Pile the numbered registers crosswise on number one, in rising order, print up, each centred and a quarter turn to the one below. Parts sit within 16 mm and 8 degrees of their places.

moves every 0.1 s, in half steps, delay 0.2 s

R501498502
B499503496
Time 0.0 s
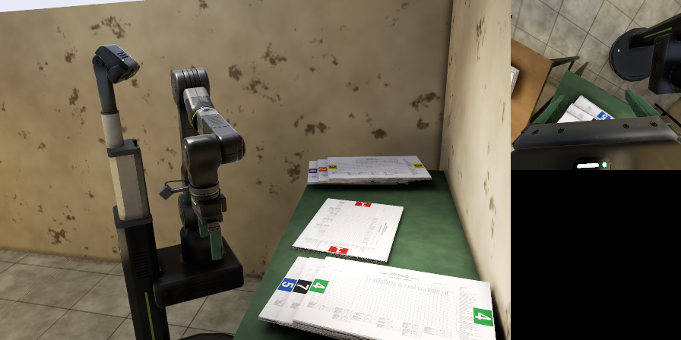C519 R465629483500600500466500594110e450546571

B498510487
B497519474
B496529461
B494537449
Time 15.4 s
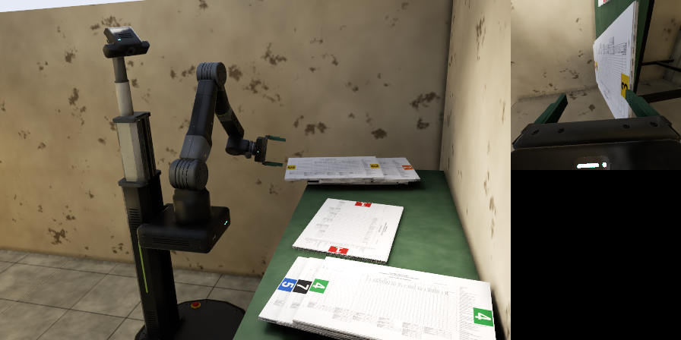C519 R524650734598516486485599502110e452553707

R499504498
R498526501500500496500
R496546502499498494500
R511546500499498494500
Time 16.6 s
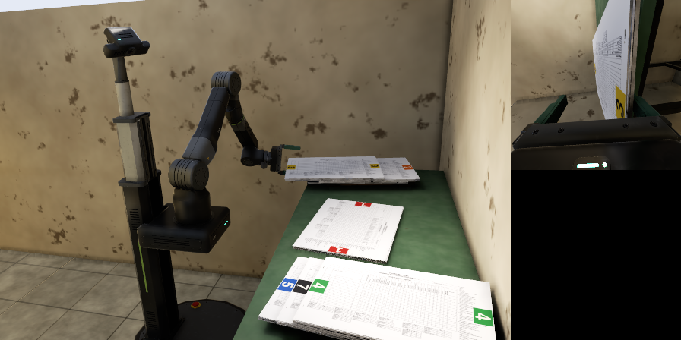C519 R544660732599510487490599501110e466564714

hold
hold
R499500498500500500460
R499500498500500500460
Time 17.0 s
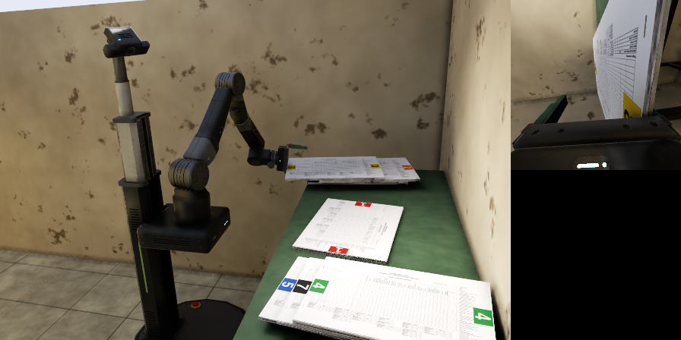C519 R549660731599511487490599501110e470565713

R499500498500500500460
hold
R501496497500500500460
R499496498500500500460
R499496498500500500460
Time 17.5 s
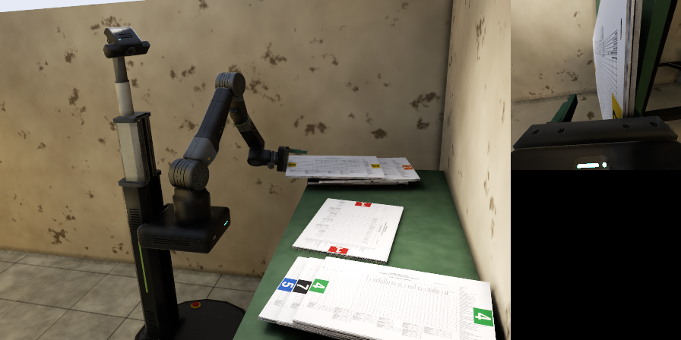C519 R549660731599510487490599501071e470565713

R500498500500500500460
R500498500501500502471
hold
R499492498
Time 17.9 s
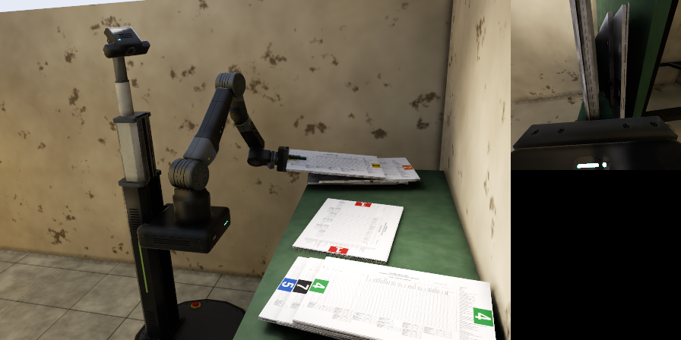C519 R549660731599510487490599501010e470565713

R499472498
R499448498500500500500
R498434496499500498500
R498432496500500489500
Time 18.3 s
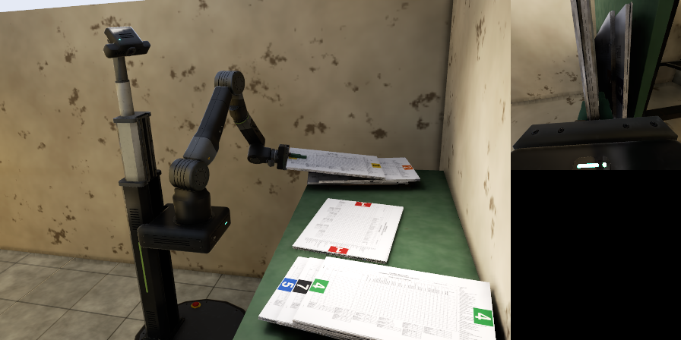C519 R550657731598514487486599502010e469563711

R499454498
R500480500
hold
hold
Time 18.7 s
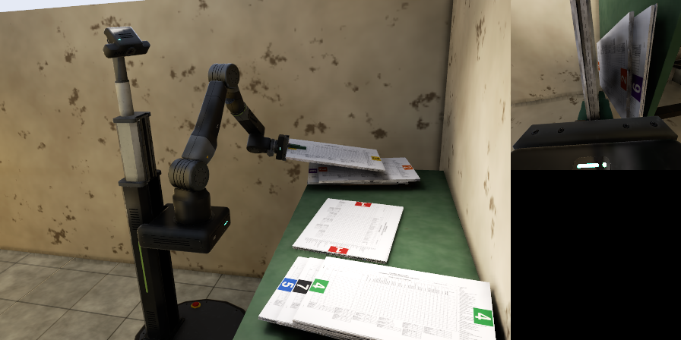C519 R549647731598515487485599502010e464555703

hold
hold
R497492473
R495492443
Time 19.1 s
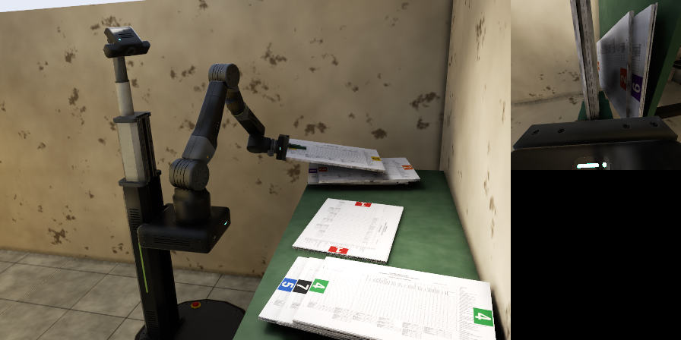C519 R550647731598516487485599502010e464555703

R495492413498506490500
R493494398498508490500
R492494388
R492494386498504490500
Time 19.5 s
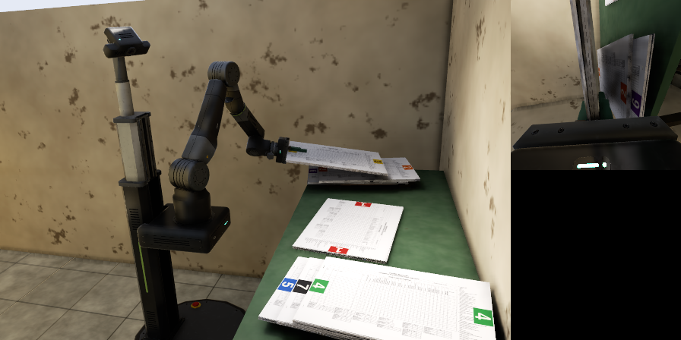C519 R549648718598515486485599502010e465552699

R491492384498508490500
R492492386
R492492386498506490500
R492492386498506490500
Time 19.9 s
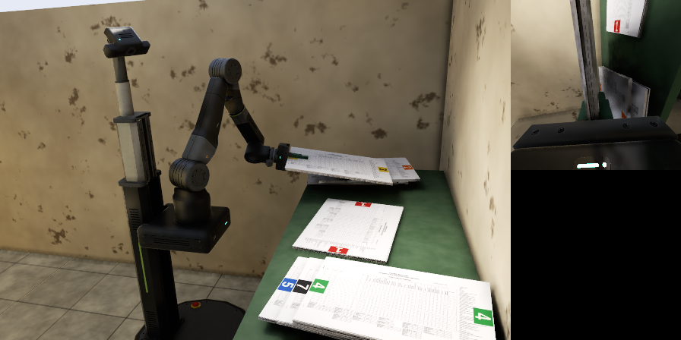C519 R547648693597515484485599503010e467548690

R491492384498508490500
R492492386498508490500
R492494386498508490500
R492492386498508490500
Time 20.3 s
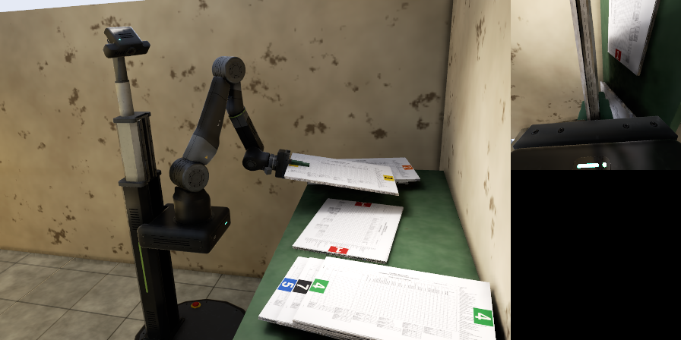C519 R546648668597515481485599503010e471546680

R492492386498508490500
R491492384
R489492385498508490500
R484492385
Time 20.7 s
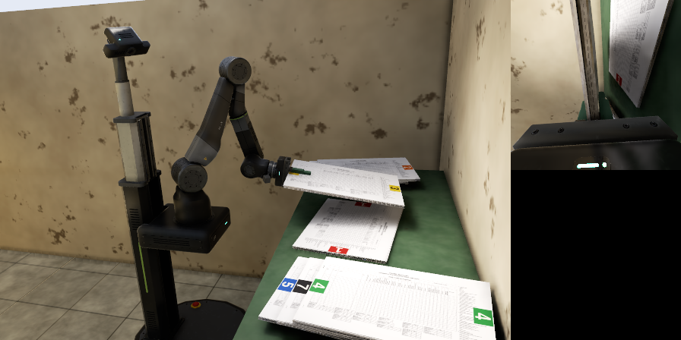C519 R544648644597515479485599504010e478546669

R481492386497508488500
R479492387497508488500
R475492389496510491500
R468490392498508490500
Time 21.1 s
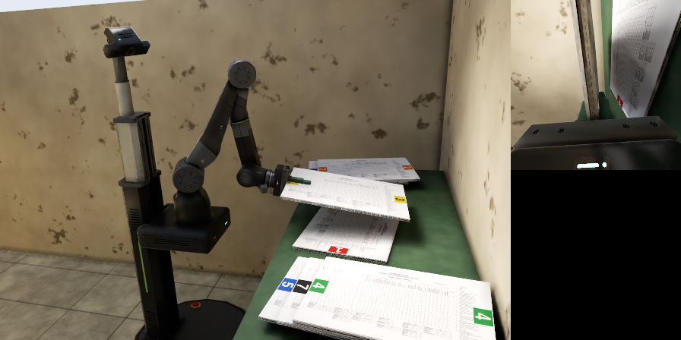C519 R541648619596514476486599504010e484548651

R464490392497508488500
R463492390
R464492392496508491500
R464490392498508490500
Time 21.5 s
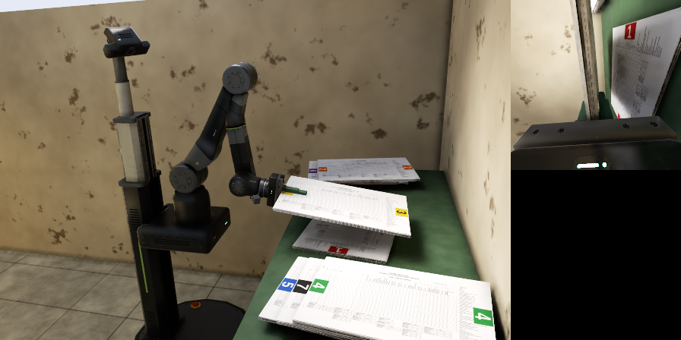C519 R534648595595514473486599504010e484549630

R464490392497510488500
R462492394
R464492393495508489500
R462492394
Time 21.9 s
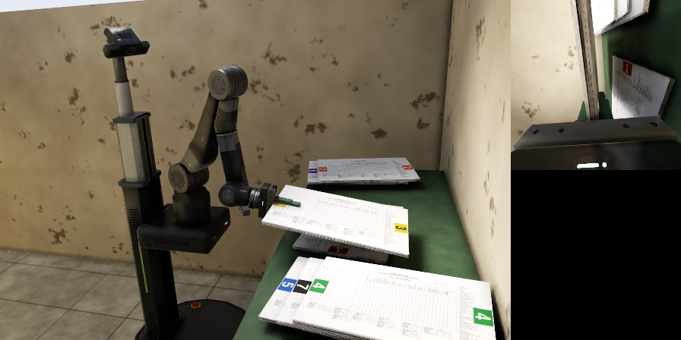C519 R526648572594515470486599505010e474550610

R462490394495508489500
R463490396495506489500
R464492393495508489500
R463490396
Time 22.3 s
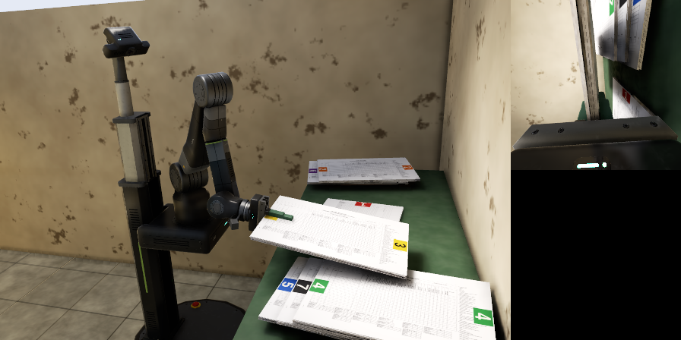C519 R518649548593515467486599505010e463552595

R463492396495506489500
R463490396495506489500
R465492400495508489500
R468496411495506489500
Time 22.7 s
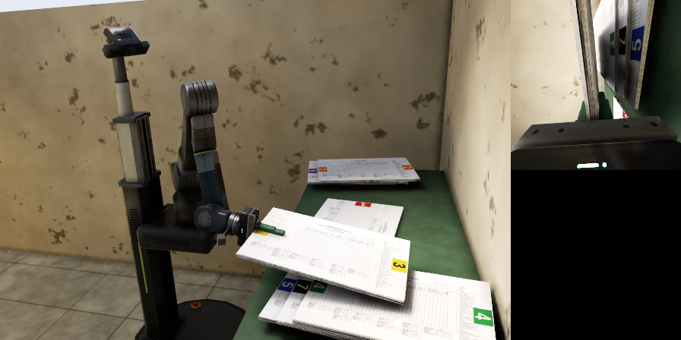C519 R510649525592515464486599505010e454556583

R477508438495504489500
R487518464
R496528486
R499530498
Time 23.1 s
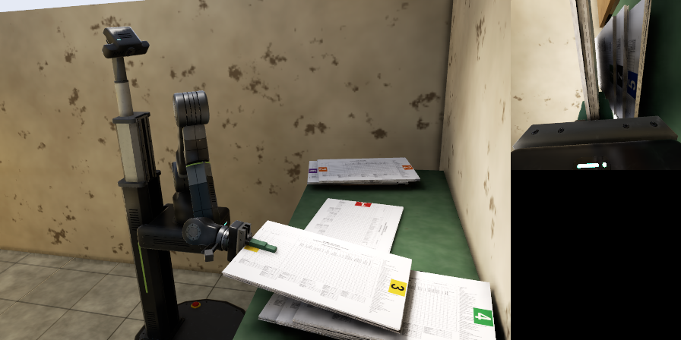C519 R504651507591514461487599506010e448562574

R500518504
R500504504
hold
hold
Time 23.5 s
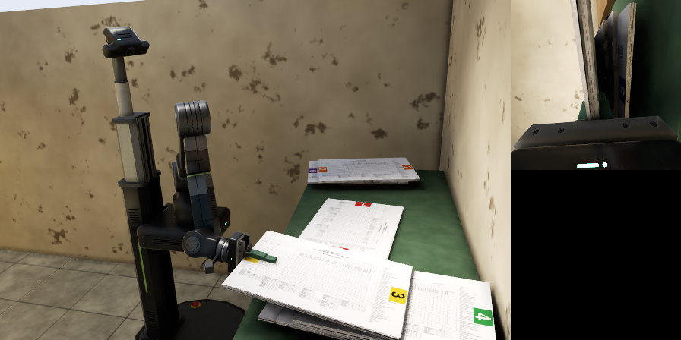C519 R504657506591511460490599504010e449569568

R499498503500500500540
R499498503500500500540
R499498503500500500540
R499498503500500500540
R499496503500500500540
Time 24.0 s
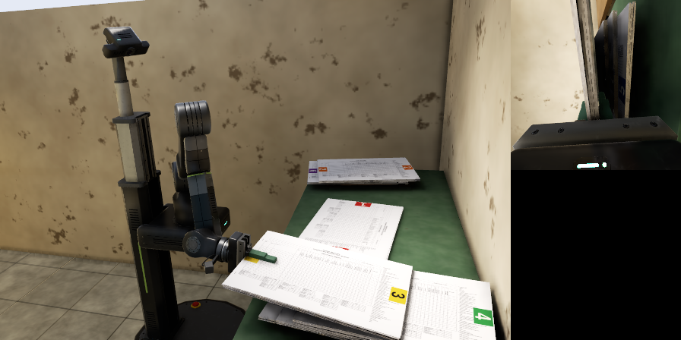C519 R504657506591511460490599504010e450569568

R499496503501500502540
R499496503501500502540
R499498503501500502540
R499498503501500502540
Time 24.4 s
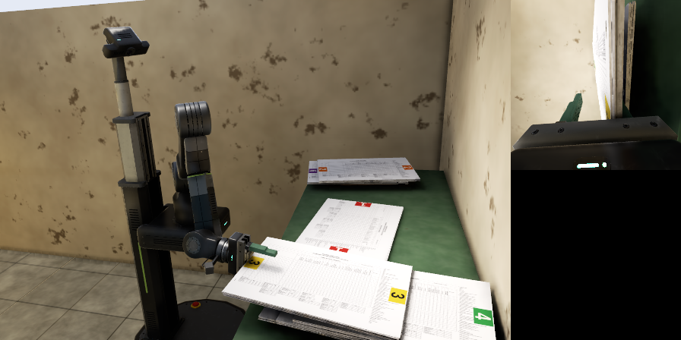C519 R504657506591510460490599504051e450569568

R497496503500500500537
R497496503
hold
hold
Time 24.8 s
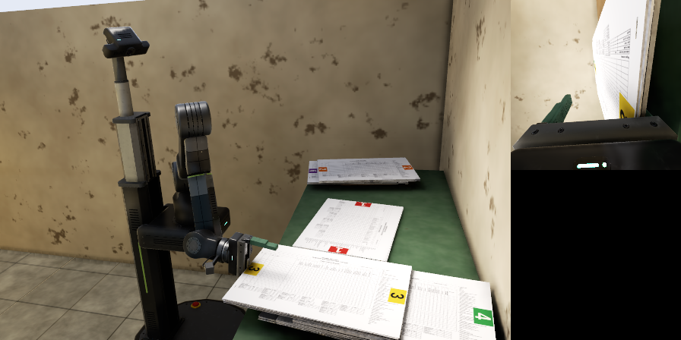C519 R504657506591510460491600504092e450569568

hold
R486500508501500502500
R462500519
R436498528
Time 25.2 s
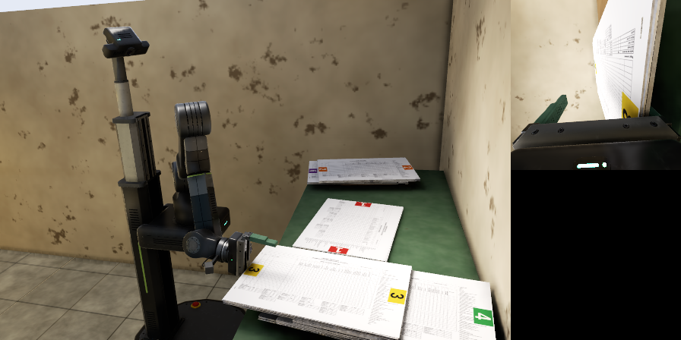C519 R504657506591510460491599504109e450569568

R418500536
R415498539
R426490535
R448476525
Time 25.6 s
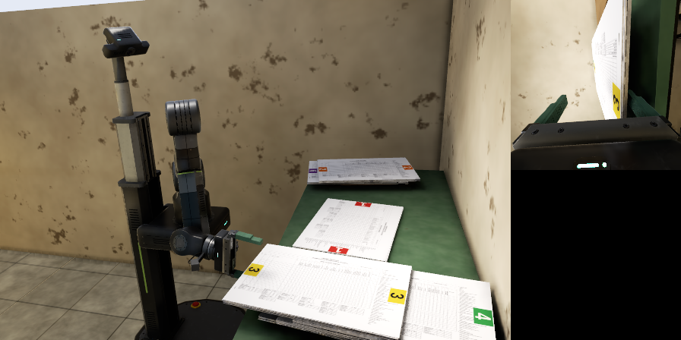C519 R492658512591511460490599504109e441567568

R473460514
R490460507
hold
hold
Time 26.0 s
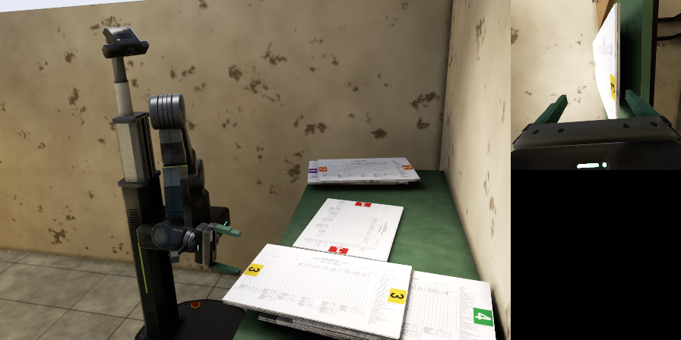C519 R480653517591511460490599504109e431562572

hold
R501498502
hold
hold
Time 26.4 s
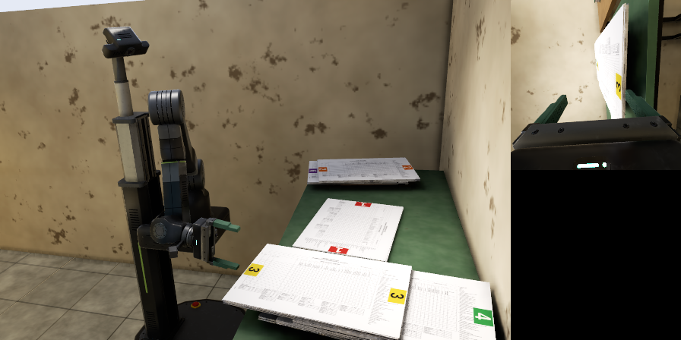C519 R480650517591511460490599504109e431560574

R504498505
hold
hold
hold
R504478509
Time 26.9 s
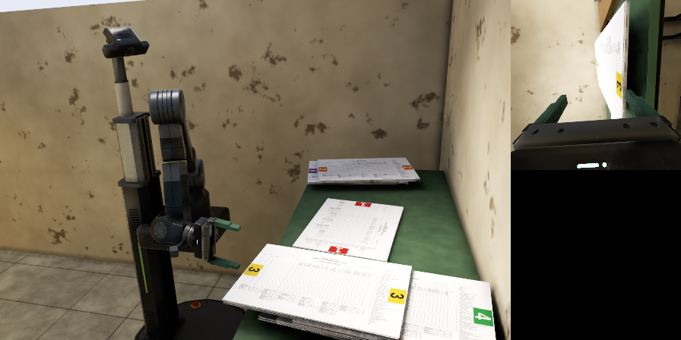C519 R480650517591511460490599504109e431560574

R511458521500498500500
R528464549501494502500
R545484572501490502500
R556496587501486502500
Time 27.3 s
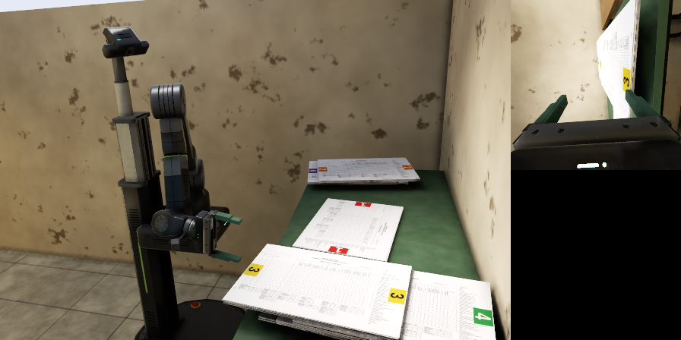C519 R482645521592511461490599504109e432556578

R559498594502486504500
R558498597500486504500
R558500597499486503500
R557500595501484502500
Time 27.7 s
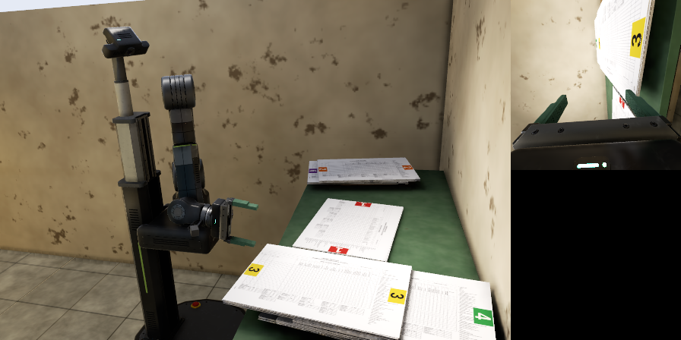C519 R494644539594514470487599504109e438551586

R557500595502484504500
R557500595502486504500
R558500597501486502500
R557498595499486503500
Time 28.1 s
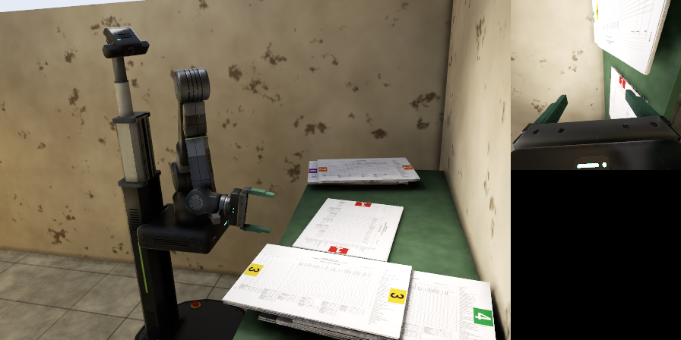C519 R506644560597516481484599503109e448548594

R557498595500486504500
R557500595502486504500
R557500595501486502500
R557500595499486503500
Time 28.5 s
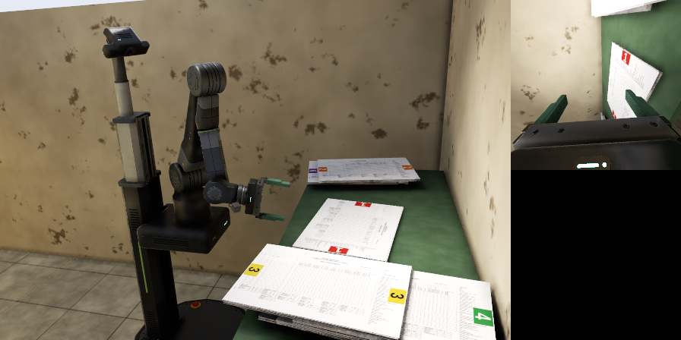C519 R519644580598518491482598502109e458545604

R555498596499486503500
R555498596499486503500
R554498594499486503500
R556500593502486504500
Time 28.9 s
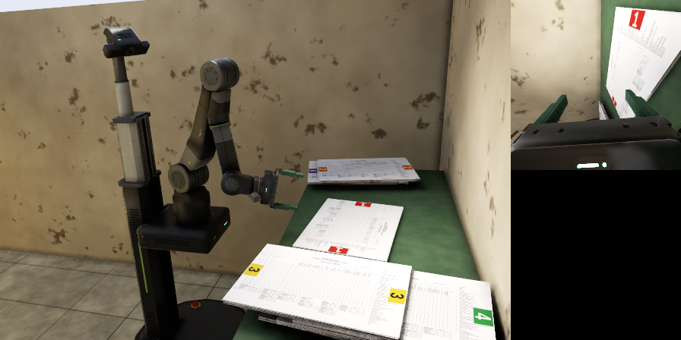C519 R532644601598520501480598500109e468543618

R556500593502486504500
R554500594499486503500
R554498594499486503500
R554500594499486503500
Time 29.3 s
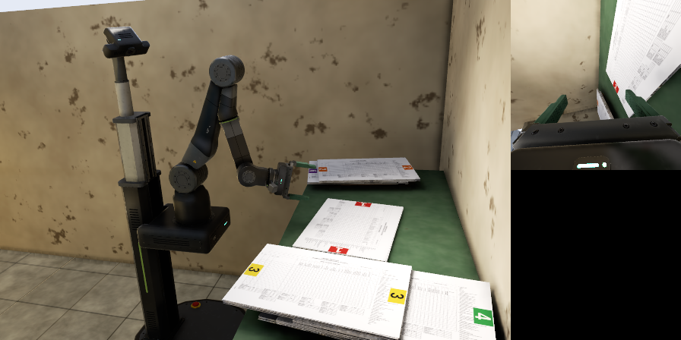C519 R544644622597523511478597498109e473543633

R554500594499486503500
R554500594500486504500
R553498592500486504500
R553498592499486503500
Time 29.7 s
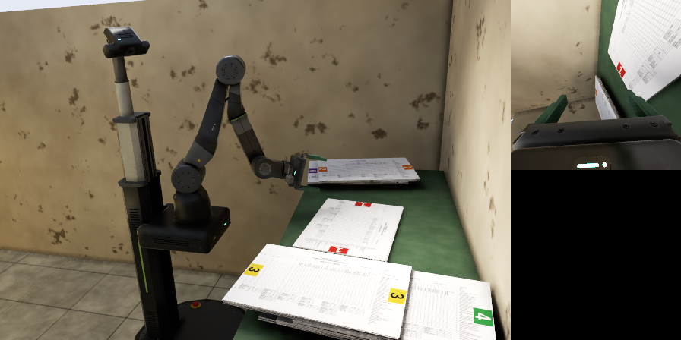C519 R557644642595525520476597495109e476543645

R552500593499486503500
R552500593499486503500
R553498592499486503500
R553498592499486503500
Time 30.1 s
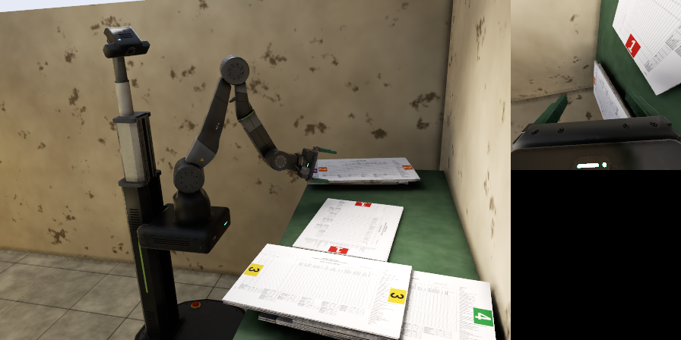C519 R569645663591527530474596491109e478544654

R552498593499486503500
R551498591499486503500
R553498590499486503500
R553498590499486503500
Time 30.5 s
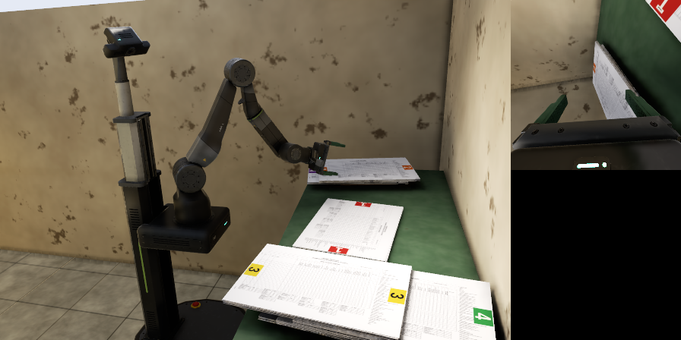C519 R581645683587530539473595488109e482547662

R552498593499486503500
R551498591499486503500
R551500591499488503500
R551500591499488503500
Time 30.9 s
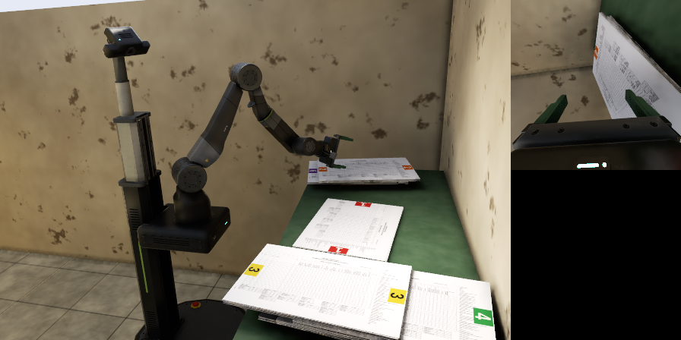C519 R593645704582532547472595484109e488553670

R547504587498486501500
R535516565500490500500
R523526542500494500500
R511518519500496500500
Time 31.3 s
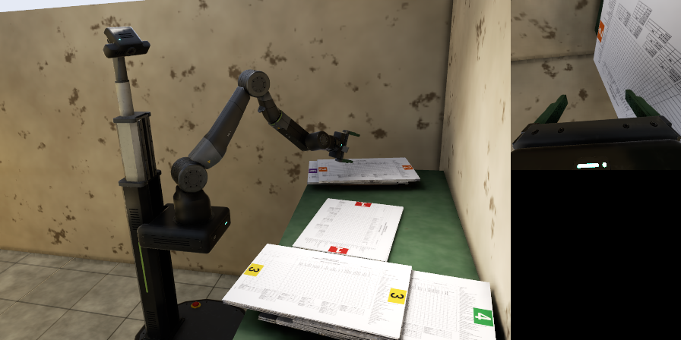C519 R604646724577534554472594480109e494560677

hold
hold
hold
R497498499
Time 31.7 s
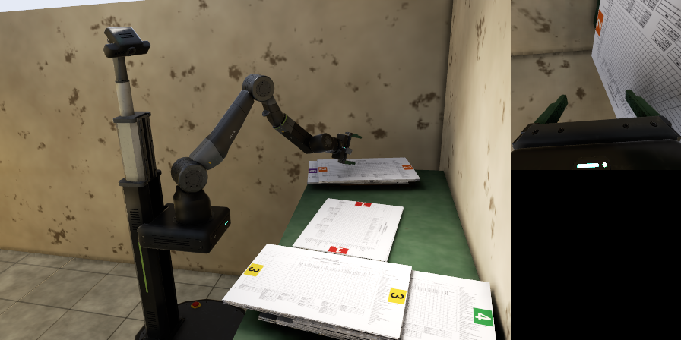C519 R607649728575534556473594479109e498565680

hold
R495498498
R494498496
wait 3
R499522498
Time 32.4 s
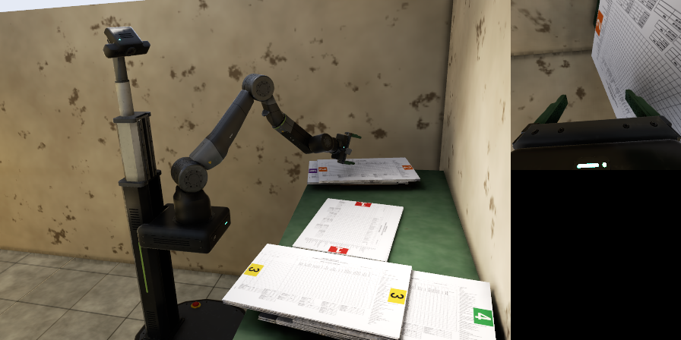C519 R606650727575534556473594479109e498565680

R495542498
R477532501
R453508503
R431502506
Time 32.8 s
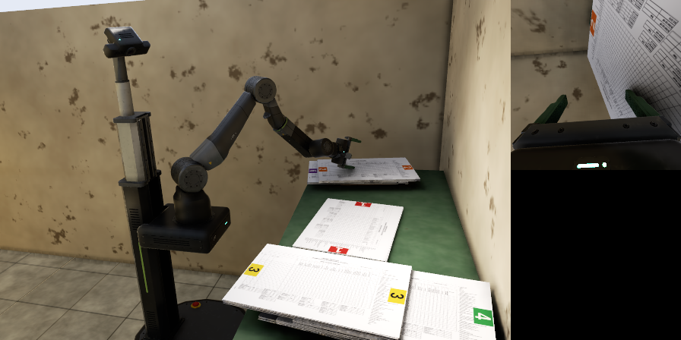C519 R606655727575534556473594480108e500567681

R420502507
R414504509
R414504509
R414502509
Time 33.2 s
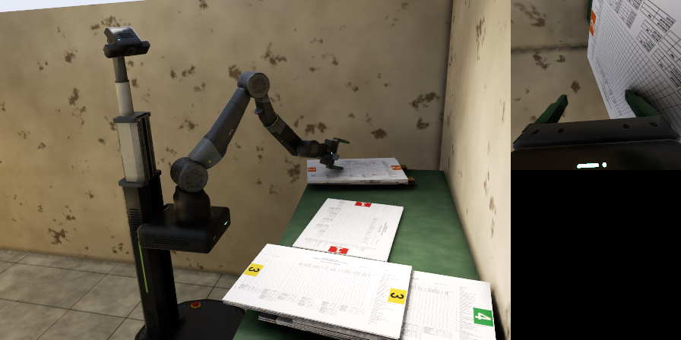C519 R591655729576534556473594480108e494562683

R414502509
R424504507
R439500505
R451490502501504502500
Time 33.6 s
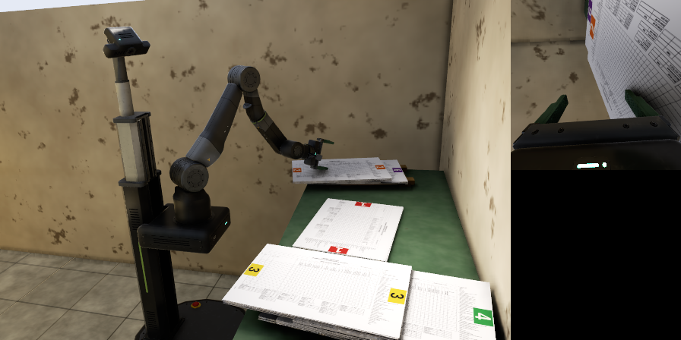C519 R574655731576533556474594480108e485557686

R457476501503508501500
R452476501503518497500
R443490499504528494500
R436498499504532494500
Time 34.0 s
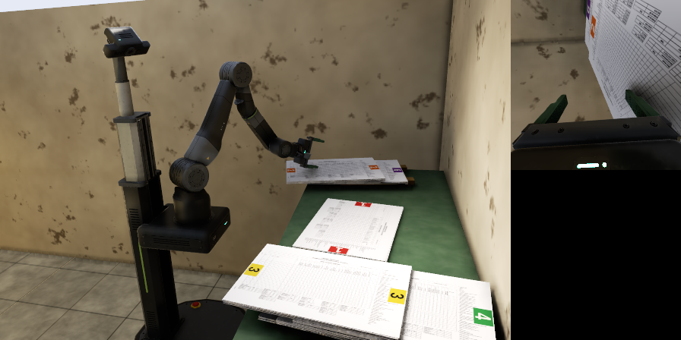C519 R564652731579532553473595482109e477552687

R435498500503534492500
R432500499503534492500
R432500499501534493500
R434500498501534493500
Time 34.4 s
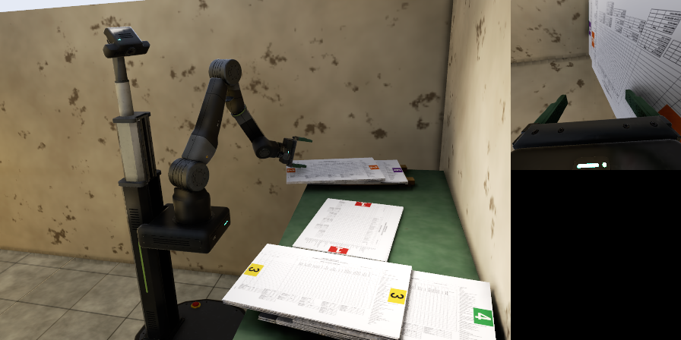C519 R550652732591526533475596491109e467550692

R432500499503534492500
R433500501500536491500
R434500503500534491500
R444500501501528493500
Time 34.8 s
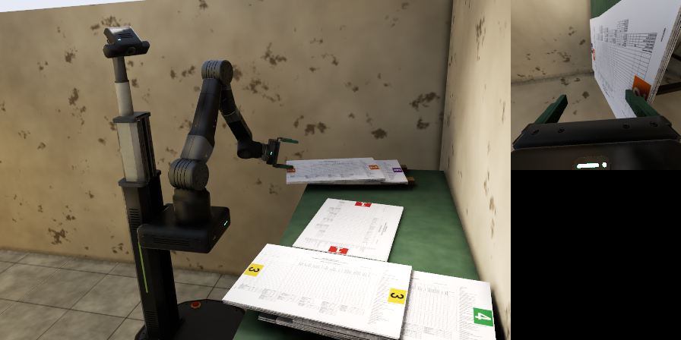C519 R534652732598520505480598499109e457551702

R456500500499522494500
R478500499
R496500500500504500500
R501498497
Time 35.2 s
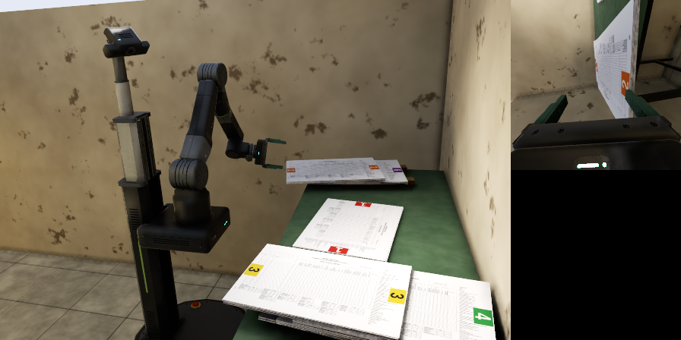C519 R524652732598516490484599501109e453554708

hold
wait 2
R502500499
R504500498
hold
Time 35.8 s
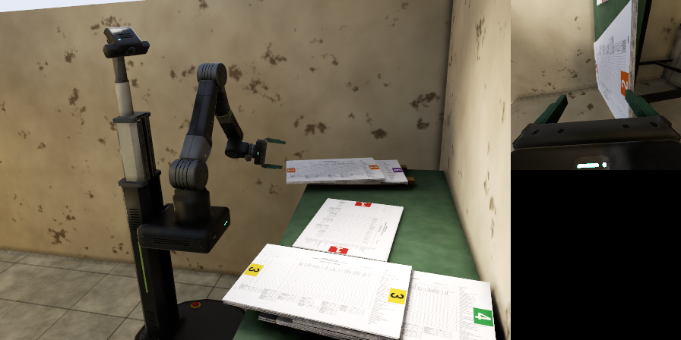C519 R524652732598516489484599501109e452554708

hold
hold
R496524495500496496500
R496546491500494491500
